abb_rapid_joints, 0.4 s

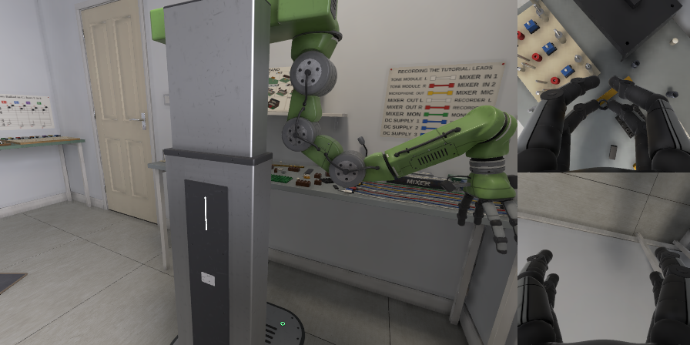R joints 92 -8 55 76 124 142 20, 64 -648 841, -1 -20 -98, 98 21 -5, 126, tips 18 -74 147, 18 74 147, -18 74 147, -18 -74 147. L joints 32 20 41 59 135 112 -112, 593 554 911, 33 38 -87, 75 -66 0, 10, tips 18 14 146, 18 -13 147, -18 -14 146, -18 14 147. Torso joints 627. Base. Camera -646 -374 1107, 88 41 -24, 43 -90 2
T_ROB_R: MoveAbsJ [92.4,-8.5,54.8,75.6,124.5,142.4,19.6], vmax, fine, tool0;
T_ROB_R: g_MoveTo 126.1;
T_ROB_R: Set_thumb [18.4,-73.8,146.7];
T_ROB_R: Set_index [18.4,73.7,146.7];
T_ROB_R: Set_middle [-18.4,73.7,146.7];
T_ROB_R: Set_ring [-18.4,-73.7,146.7];
T_ROB_L: MoveAbsJ [31.5,19.7,41.4,59.4,135.1,111.7,-111.5], vmax, fine, tool0;
T_ROB_L: g_MoveTo 10.5;
T_ROB_L: Set_thumb [18.4,13.5,146.5];
T_ROB_L: Set_index [18.4,-13.0,146.6];
T_ROB_L: Set_middle [-18.4,-13.7,146.4];
T_ROB_L: Set_ring [-18.4,13.8,147.1];
Set_torso [627.2];
Set_base [0.0,0.0,0.0];

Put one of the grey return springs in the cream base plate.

T_ROB_R: Set_index [18.4,73.6,146.7];
T_ROB_R: Set_middle [-18.4,73.6,146.7];
T_ROB_R: Set_ring [-18.4,-73.6,146.7];
T_ROB_L: MoveAbsJ [41.5,16.0,41.2,61.8,142.8,108.3,-120.4], vmax, fine, tool0;
T_ROB_L: g_MoveTo 10.9;
T_ROB_L: Set_thumb [18.4,12.9,146.6];
T_ROB_L: Set_index [18.4,-13.1,146.7];
T_ROB_L: Set_middle [-18.4,-6.3,144.1];
T_ROB_L: Set_ring [-18.4,5.8,144.5];
Set_base [-0.1,0.2,0.0];
